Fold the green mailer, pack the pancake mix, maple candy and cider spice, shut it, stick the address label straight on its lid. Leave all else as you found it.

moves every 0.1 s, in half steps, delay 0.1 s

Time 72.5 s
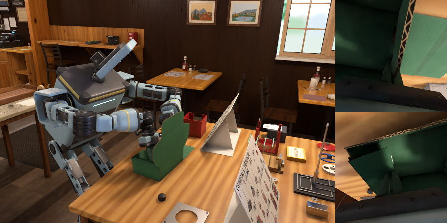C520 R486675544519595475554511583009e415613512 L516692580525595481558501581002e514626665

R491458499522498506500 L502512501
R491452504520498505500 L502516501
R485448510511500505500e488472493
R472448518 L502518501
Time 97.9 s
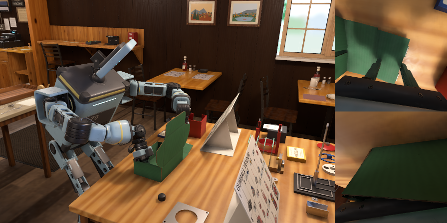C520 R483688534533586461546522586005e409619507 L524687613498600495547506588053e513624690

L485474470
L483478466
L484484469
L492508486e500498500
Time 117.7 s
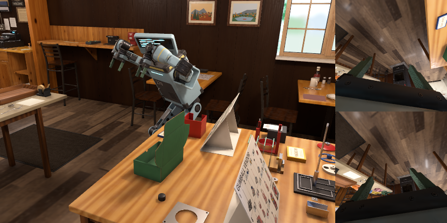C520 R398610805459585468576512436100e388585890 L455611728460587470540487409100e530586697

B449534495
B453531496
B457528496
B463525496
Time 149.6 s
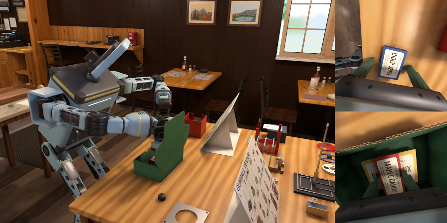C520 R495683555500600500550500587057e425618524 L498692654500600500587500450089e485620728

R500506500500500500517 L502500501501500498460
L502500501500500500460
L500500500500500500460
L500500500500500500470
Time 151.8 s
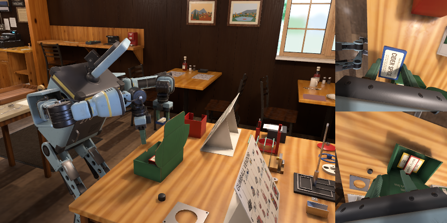C520 R476639527514599501494500600050e396597498 L496657624500600501587501450053e501608697

R500462446500442496500 L496496392
R527482463501438498500 L494498394
R551498477500438500500 L496498395
R563506485499438502500 L496498395497500501500e491492396
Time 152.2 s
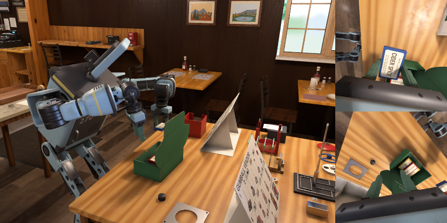C520 R474628514516598509450500586050e393597496 L494656597500600501587500450053e504606673

R566512488499440502500e577500554 L494498398
R563510489499442502500 L495496404
R545506492498460499500 L497498402
R518506497498484499500 L496508399
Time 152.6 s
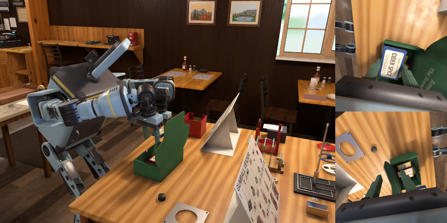C520 R487630510509598515417499556050e409597508 L493655575500600500587500450053e501605651

L495532415
L497566444
R502500501 L502562473
L504528493
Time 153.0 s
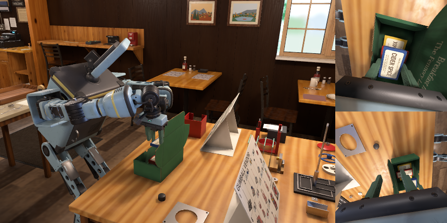C520 R489631510508598515413500549050e411597510 L492662557500600500587500450053e494609634

L502504501500498500500
hold
L500502500500500500500
L502516501
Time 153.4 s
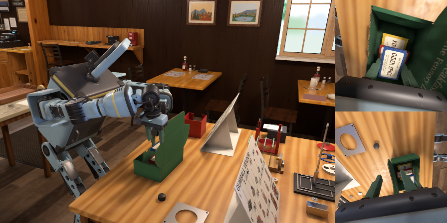C520 R490631510508599515413500550050e412597510 L492666556500600500587500451053e494611633

L502538501
L500550500e501520503
L501552498e499520497
L501544498e499520495
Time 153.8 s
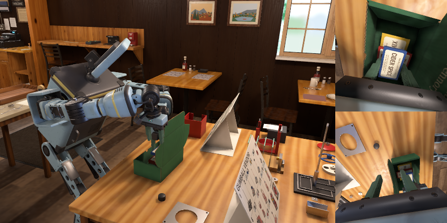C520 R490631510508599515413500550050e411597510 L492673556500600500587500451053e494614633

L500536500
L500524500
L500518500500500500518
L502508501
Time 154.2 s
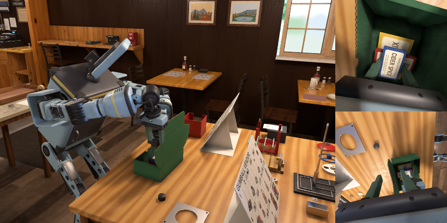C520 R490631510508599515413500550050e412597510 L492681556500600500587500450053e494618633

hold
L500500500
hold
hold
L500472500
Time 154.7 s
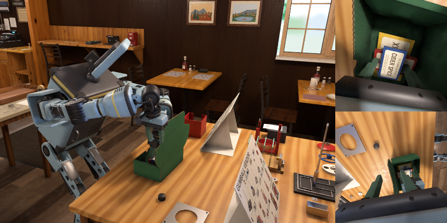C520 R490631510508599515413500550050e412597510 L492682556500600500587500450071e494619633

L501440503500498500479
L506414513498494499500
L513406529497488501500e516448535
L525414551495478501500e525450559
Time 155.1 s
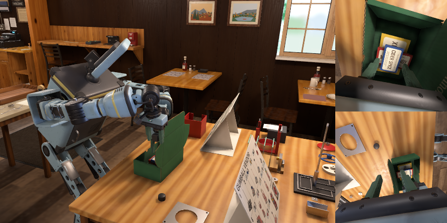C520 R490631510508598515413500550050e412597510 L493671557500600499588499452055e495614635

L534428567492470502500
L539436575490466501500
L539436575490464501500
L538436577490464501500
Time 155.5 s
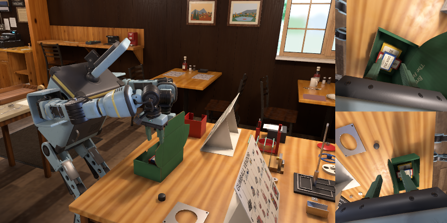C520 R490631510509598515413500550050e411597510 L499656568500600494595498468050e501605651

L538436577490464501500e510474588
L540436576490466501500e504474586
L543438571492470502500e499480574
L553448551493492503500e498488546
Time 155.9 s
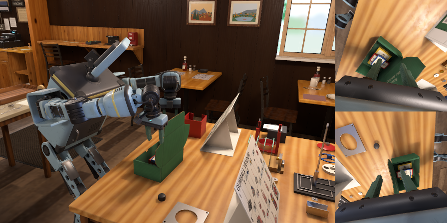C520 R490630510509598515413500550050e411597510 L507642585503599487600497495050e503600670

L563456520493518503500e498492515
L562480486498540503500e500496469
L555502459502556501500
L548512445502566501500
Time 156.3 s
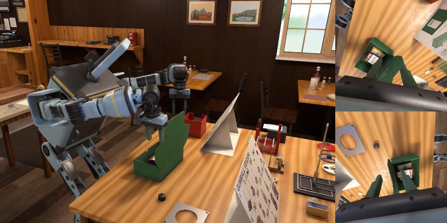C520 R490630510509599515413500550050e411597510 L521631592499598481599499490050e503598674

L542512446502562501500
L527510467501538498500
L510504487501514498500
hold
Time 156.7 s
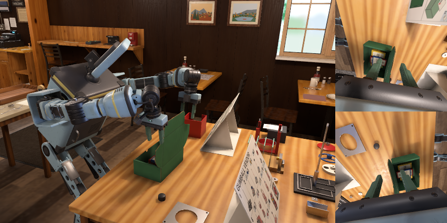C520 R490631510508599515413500550050e412597510 L530633583491598484588501453050e502599657

hold
R506532506501500503484 L498532492502500501484
R510562511504500505500 L498564485502500504500
R513578513505500508500 L498578480503500507500e503532480
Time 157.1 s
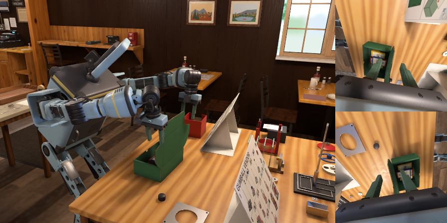C520 R490633511508599515413499550043e412598510 L530635582491599485587501450047e502600656

R514568511 L500568481503500507500
R509542508501500503500 L497540489
L498514496
hold
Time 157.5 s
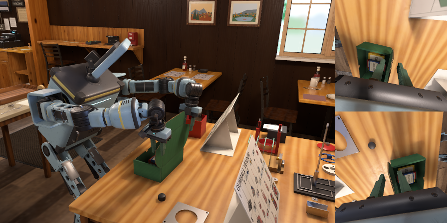C520 R493647513504598517413495550034e415606512 L529649578487598488587505450034e502607653

R498500499500500500474 L500500500500500500475
hold
R500500500
hold
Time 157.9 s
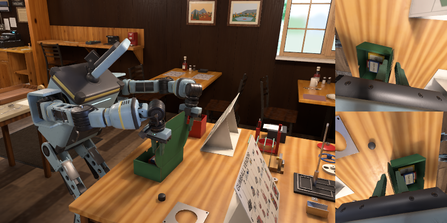C520 R493647513504598517413495550019e415606512 L529649578487598488587505450014e502607653

hold
hold
R500500500500500500497 L500500500500500500497
hold
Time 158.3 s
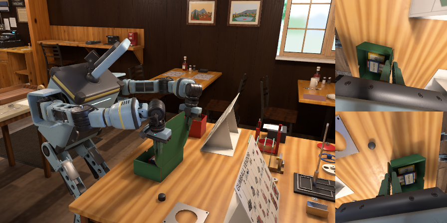C520 R493647513504598517413495550005e415606512 L529649578487598488587505450008e502607653

hold
hold
R496500502500512500500 L496498502500486500500
R490500508499534502506e476494478 L488498504501466498497
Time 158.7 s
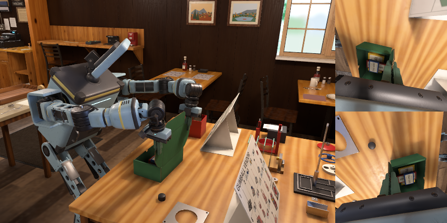C520 R493647513504598517413495550002e415606512 L529649578487598488587505450002e502607653

R486500512499550502500e473490472 L482498506501450498500
R486500515499554502500 L481498505503446499500
R488500516497554501500 L483498501503446499506
R488500516497556501500 L481498500501444498500
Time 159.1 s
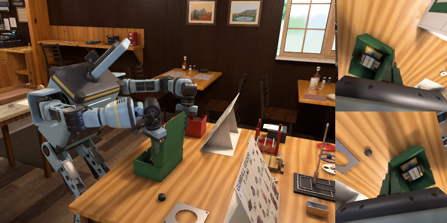C520 R490646515509599513437496578003e410604507 L526649580493599485599504486002e503606659

R489500519498556499500 L479498499502444497500
R490500520497554498500 L478500498500446496500e501486514
R492502521497554498500 L476500497499446495500
R492502521497556498500e491488495 L477500495498446496500
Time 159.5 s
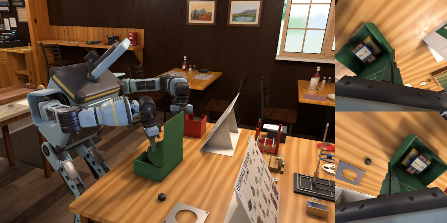C520 R488646519515599506473499596003e405604503 L521649580503599484596501527002e503605663

R494502522498554496500e492486498 L479502492498446496500
R494504522497554493500e492486498 L477502491497446493500
R495504523496554491500 L476504493494446491500
R495506523496554488500 L477504491492448490500
